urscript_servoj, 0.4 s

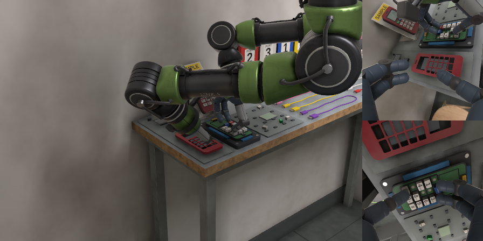R joints -40 15 68 26 -102 55, 398 91 29, 13 -3 -99, 96 -23 14, 39, tips 0 -28 128, 12 28 131, -12 28 131. L joints 33 -11 94 32 -110 -45, 396 221 84, 55 -66 -52, -80 -24 -55, 40, tips 0 29 130, 12 -28 131, -12 -28 131. Torso joints 775. Base. Camera -349 811 534, 72 -54 -42, -61 -79 -3
servoj([-0.7027, 0.2548, 1.1919, 0.4541, -1.7780, 0.9531]) # right
rq_move(176) # right
set_thumb([0.000, -0.028, 0.128]) # right
set_index([0.012, 0.028, 0.131]) # right
set_middle([-0.012, 0.028, 0.131]) # right
servoj([0.5808, -0.1967, 1.6427, 0.5583, -1.9246, -0.7911]) # left
rq_move(173) # left
set_thumb([0.000, 0.029, 0.130]) # left
set_index([0.012, -0.028, 0.131]) # left
set_middle([-0.012, -0.028, 0.131]) # left
set_torso([0.775])
set_base([0.000, 0.000, 0.0000])

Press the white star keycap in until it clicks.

servoj([-0.7024, 0.2743, 1.1108, 0.4420, -1.7312, 0.9083]) # right
rq_move(174) # right
set_thumb([0.000, -0.029, 0.129]) # right
servoj([0.5786, -0.1919, 1.6378, 0.5589, -1.9248, -0.7882]) # left
set_thumb([0.000, 0.030, 0.130]) # left
set_base([0.000, 0.000, -0.0001])
